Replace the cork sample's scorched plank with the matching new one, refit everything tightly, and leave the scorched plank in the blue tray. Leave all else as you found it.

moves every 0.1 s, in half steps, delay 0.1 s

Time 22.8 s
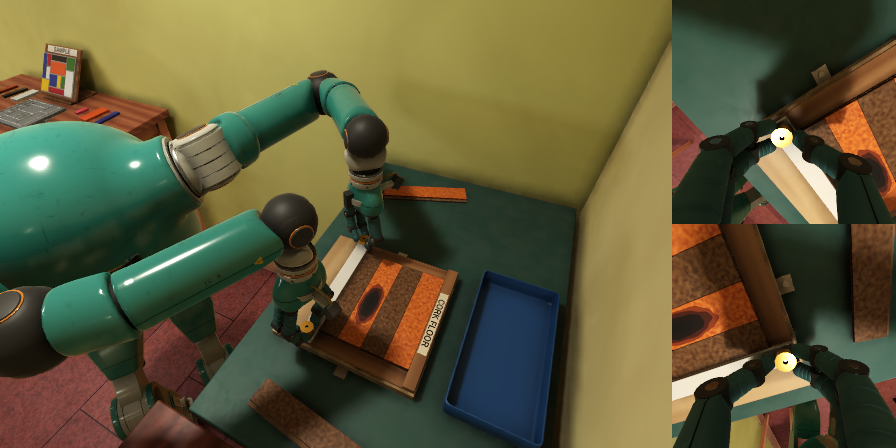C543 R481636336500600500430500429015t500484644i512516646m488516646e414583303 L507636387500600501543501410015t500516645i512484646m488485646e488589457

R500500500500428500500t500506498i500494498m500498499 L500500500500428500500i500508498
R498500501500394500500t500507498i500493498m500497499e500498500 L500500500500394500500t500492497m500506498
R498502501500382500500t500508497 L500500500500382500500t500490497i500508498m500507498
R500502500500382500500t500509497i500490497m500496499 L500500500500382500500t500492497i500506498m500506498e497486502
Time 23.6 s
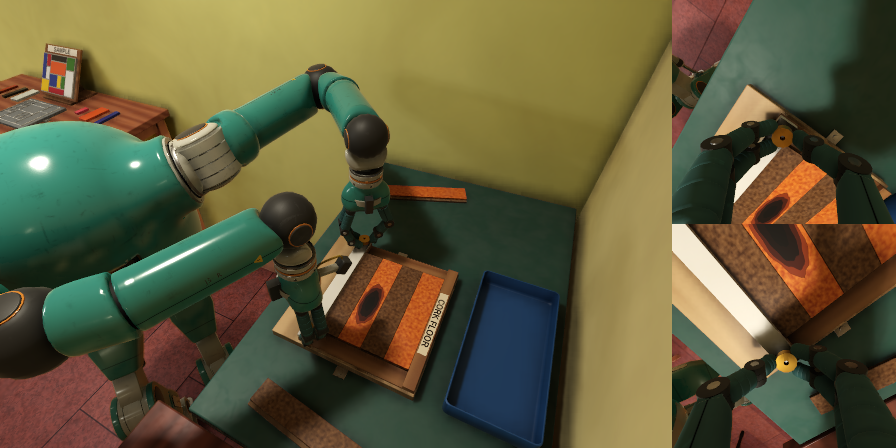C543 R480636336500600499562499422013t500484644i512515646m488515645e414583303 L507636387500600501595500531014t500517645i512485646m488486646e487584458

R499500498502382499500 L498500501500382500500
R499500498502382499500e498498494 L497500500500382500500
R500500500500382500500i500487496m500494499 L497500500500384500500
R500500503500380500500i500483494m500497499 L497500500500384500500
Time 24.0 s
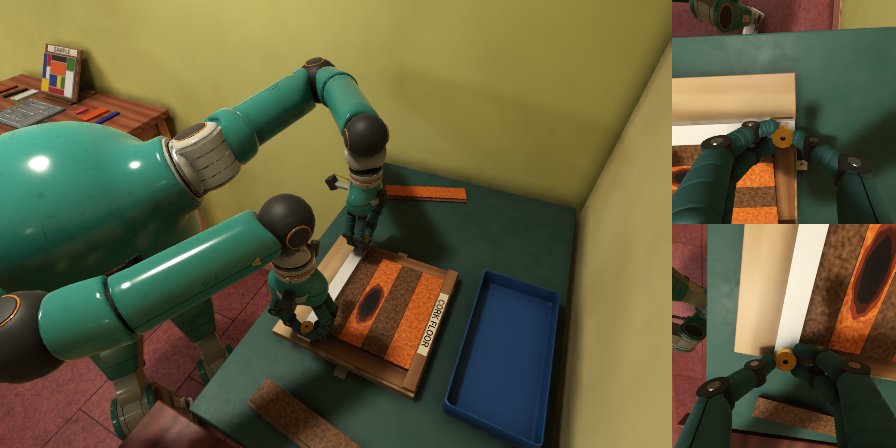C543 R480635335501600499600499498015t500484645i512521648m488512644e413583301 L507636387500600501536499593014t500517645i512486646m488486646e486581458

R499502511501378502500i500484495m500497499 L497500500500382500500t500489496i500506498m500505498
R493504518502378503500t500509496m500499499e504502505 L496500498499382498500
R488504524502376506500t500493503i500489498m500506503e503500508 L496498498499384498500t500490496m500504499
R479504529503372508500i500487497e502502506 L496498498499384498500i500505499e502506499
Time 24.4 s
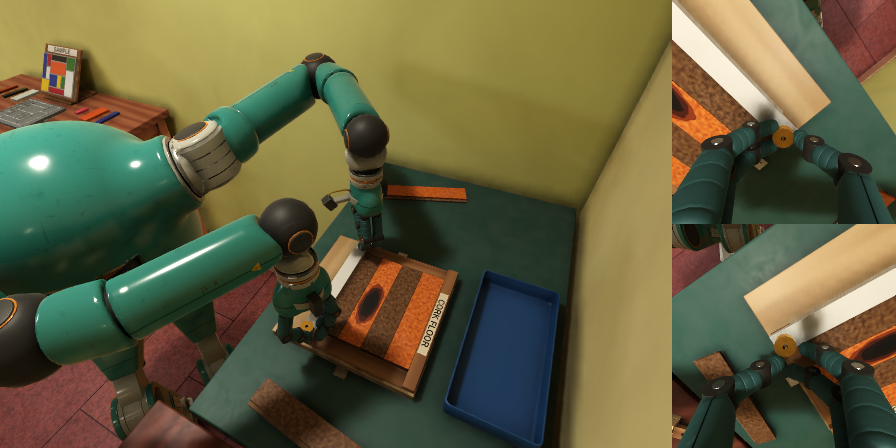C543 R484635331504600498568499573006t500494641i512525649m488509643e413582301 L507637387499600502452498588013t500517645i512486646m488487645e486579458

R471506535502370509500t500492504i500484496 L498498497499382498500t500488496
R492496503500514500500t500497501i500481495 L495496504499534498500e499498498
R499494486i500485496 L495496504499586498500
R509496475i500487496 Lt500490496i500509497m500507497
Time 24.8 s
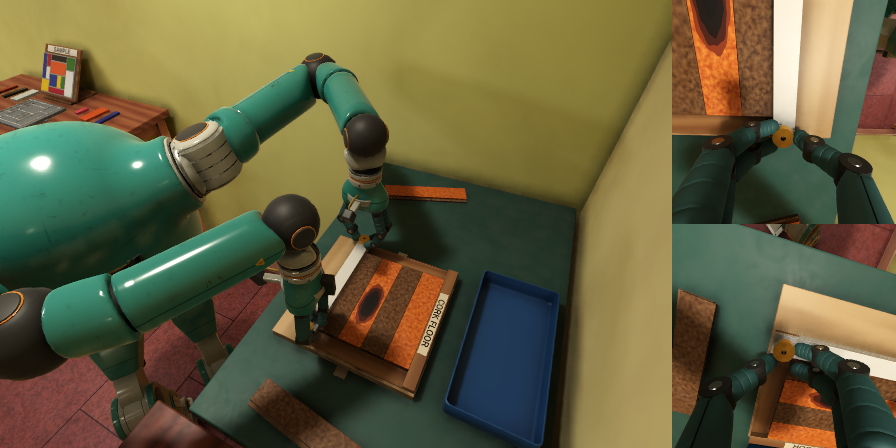C543 R484634333506600498542499591016t500484646i512520648m488515647e413582302 L506636388500600501427500568014t500514645i512483647m488484647e485579458

Ri500486495 Lt500492496i500511496m500510496
Ri500486494
Ri500486494 Lt500493497i500506498m500505498
R496492498t500492500i500495495m500508500 Lt500496499i500503499m500503499
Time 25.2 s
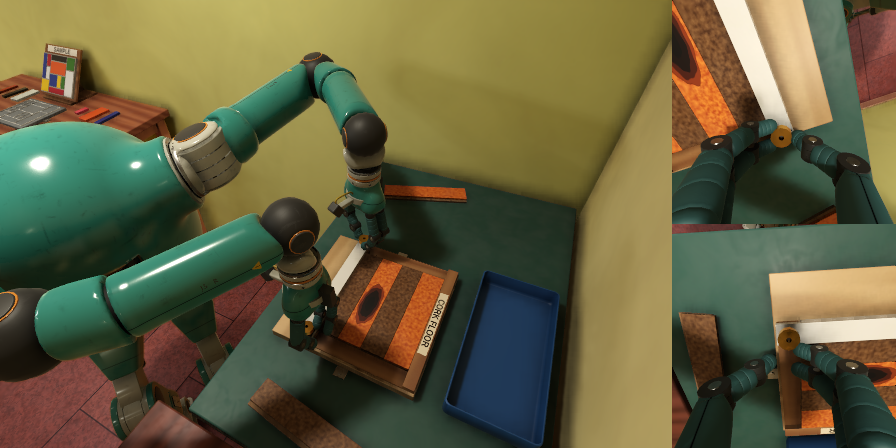C543 R485634332506600498548499588015t500484646i512517648m488515647e413582302 L507636388500600501437499578013t500515645i512485647m488485646e485579458

R495480496t500491500i500498495m500509500 Lt500499500i500500501m500500501
R493472500i500499496 Lt500501500i500499500m500498500
R488476507501500504500i500501498 Lt500502500i500497500m500497500
R484486512502500509500i500506502 Lt500504499i500496499m500497499
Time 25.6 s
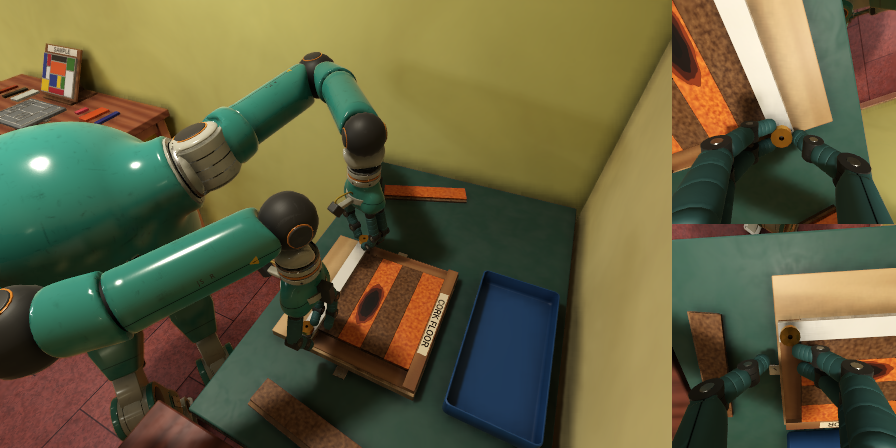C543 R484630332505600498548500588027t500475646i512516643m488523647e413580302 L507636388500600501437499578017t500517646i512483647m488483647e485579458

R479496519503500510500i500507503 Lt500505500i500495500m500495500
R481502517502500509500i500506503 Li500496500m500495500
Li500498500m500497500
Ri500502501 Lm500499500
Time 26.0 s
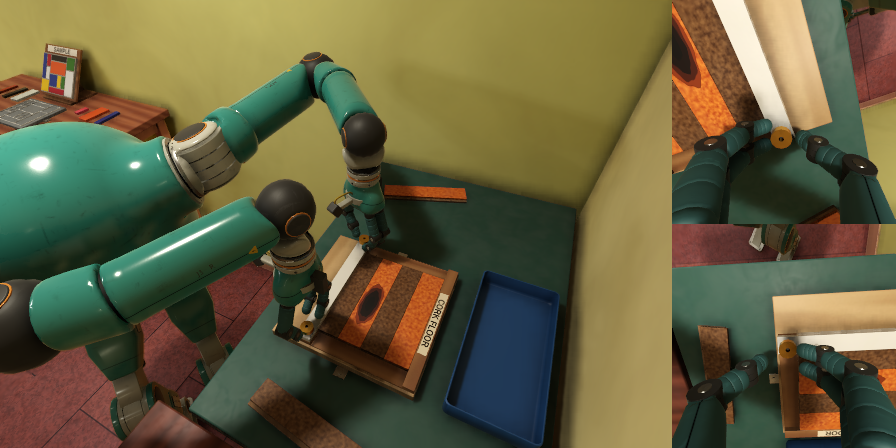C543 R480630335499600499548501588031t500475646i512523646m488524647e413580303 L506636388500600501438499578026t500522645i512478647m488478647e485579458

Lt500501500m500501500
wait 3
R502498499 L502500499
hold
R502500499 L502500499
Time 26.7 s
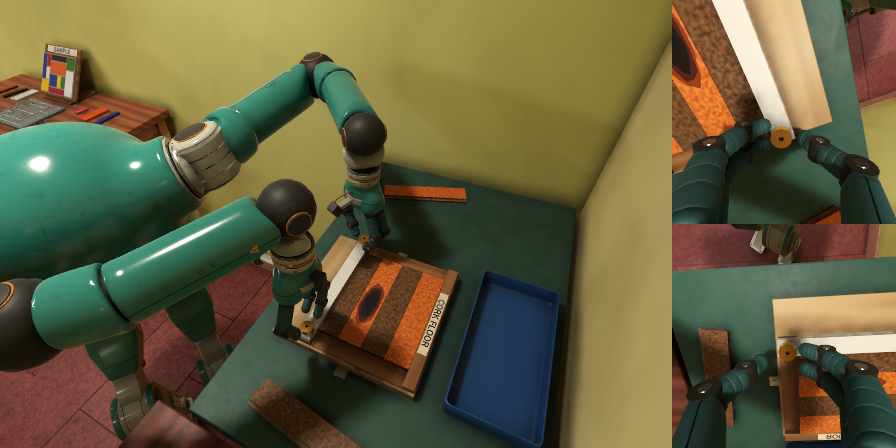C543 R480629335499600499548502588032t500475646i512524647m488524647e413580303 L507636387500600501438499578027t500523645i512478647m488478646e486579458

hold
hold
R500506503500548500500t500501500i500499500m500499500 L501498502500546500500
R500510503499594498500t500505499i500497499m500497499 L502496503500592500500
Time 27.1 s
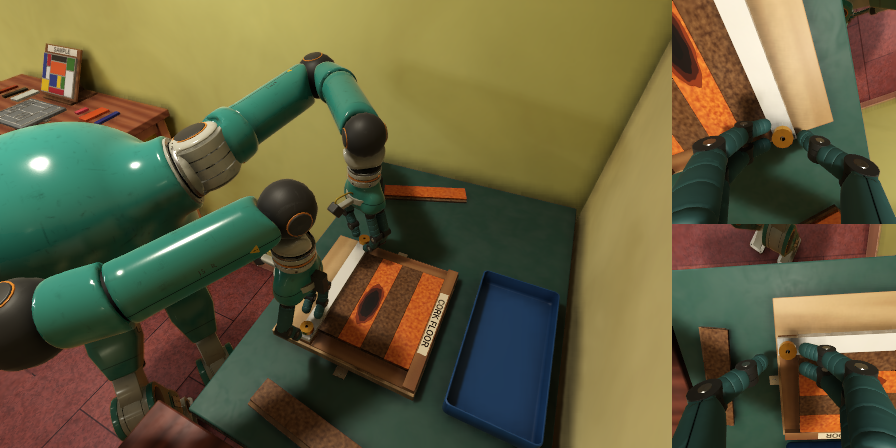C543 R480630335499600499559501581032t500475646i512524647m488524647e414580303 L507636388500600501449499586027t500523645i512478647m488478646e486580458

R500512503497612500500t500501500i500499500m500499500e501502502 L502496503500608500500
R500510503497612500500t500504499i500497499m500497499e497498500 L501496502501610502500
R499512506499612498500t500499500i500499500m500499500e499500498 L503498500501610502500
R500514503499612498500 L503500500500610500500
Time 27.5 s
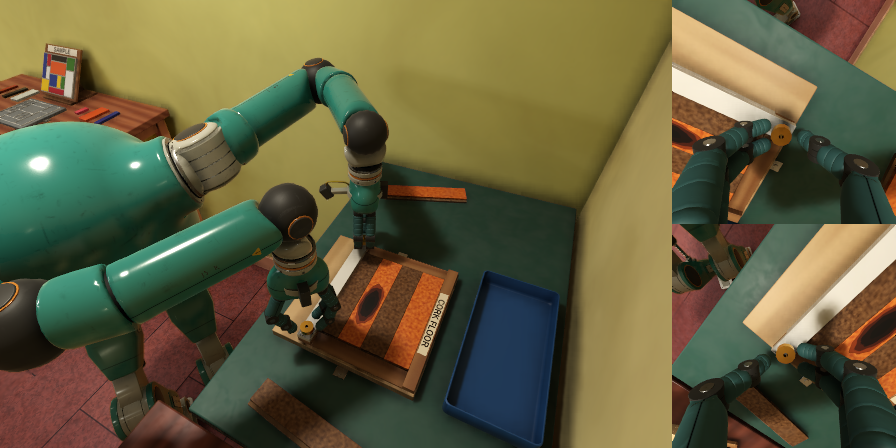C543 R480633336499600499599501510026t500478645i512521646m488521646e414581303 L507635388499600502527499596027t500523645i512478647m488478646e486583458

R501510502497612500500t500499500 L501500502500610500500
R500504503498614501500 L500500500500610500500
R501500502499614498500e501498502 L502500499500610500500
R501500502499612498500 L500500497501610502500e505506496
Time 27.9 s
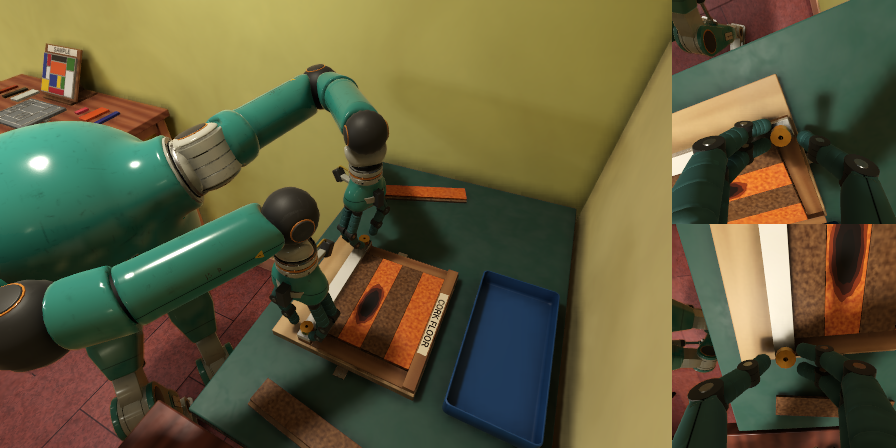C543 R480634336498600499574500432027t500477645i512521646m488521646e414582304 L508635388500600501589499545027t500523645i512478647m488478646e487587458

R501500502499612498500 L500500497501610502500
R501500502497612500500 L499500498498612501500
R503502500497612500500e502498506 L500502500498612501500
R503504500499612498500 L500504500500610500500
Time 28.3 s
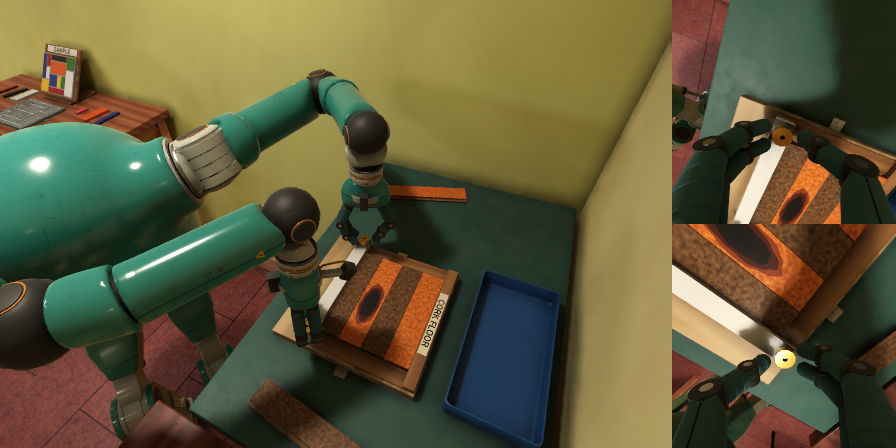C543 R480634336498600498499498400027t500477645i512521646m488521646e414581305 L508635388500600501594501465027t500523645i512478647m488478646e488589457

R502504499499612498500 L499504498500610500500e502506499
R500504497500606500500t500503500i500497500m500497500 L499504498500604500500t500496500i500505500m500504500
R500502500498574501500t500504500i500496500m500496500 L500502500500572500500t500495500i500506500m500505500
R500502500498538501500t500504500i500496500m500496500 L500502500500536500500t500495500m500505500
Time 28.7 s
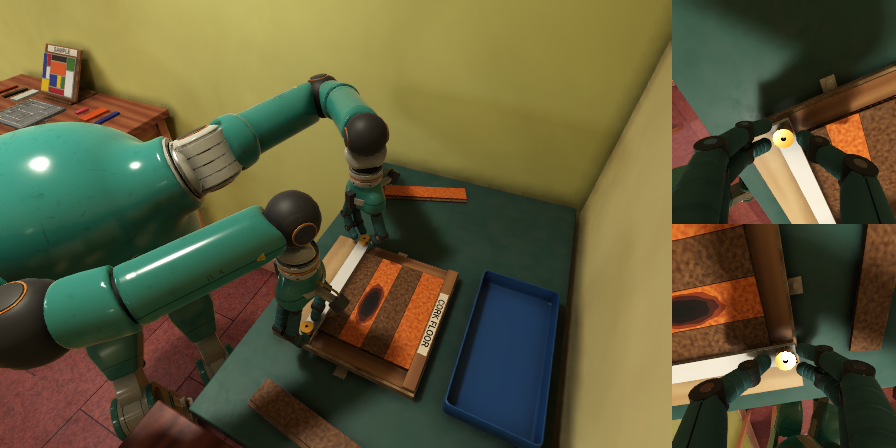C543 R481635336498600499433498426023t500479645i512519646m488519646e414582305 L507636387500600501548501412021t500520645i512481647m488481647e488591457

R500500500499514498500t500504500i500496500m500496500 L500500500500514500500t500498499i500502499m500501499
Ri500498500m500498500 Lt500496498i500503498m500503499
R500500500500500500500i500498500m500498500 Lt500494498i500504498m500503499
hold
